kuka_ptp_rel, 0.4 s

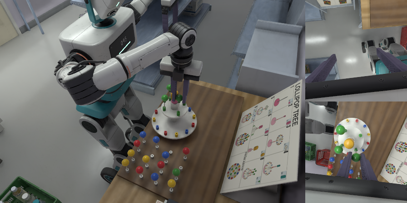R joints 123 33 -103 93 -62 95 -36, 449 -151 239, -1 1 -100, 100 7 -1, 27. L joints 138 76 -93 132 129 -113 64, 250 299 259, 0 0 -100, 0 -100 0, 128. Torso joints 356. Base. Camera 612 -690 823, -31 61 -73, 92 40 -6

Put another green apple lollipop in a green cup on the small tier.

R: PTP_REL {A1 -0.37, A2 0.26, A3 -0.17, A4 0.45, A5 -0.36, A6 -0.43, A7 0.07}
R: GRIP(20.6)
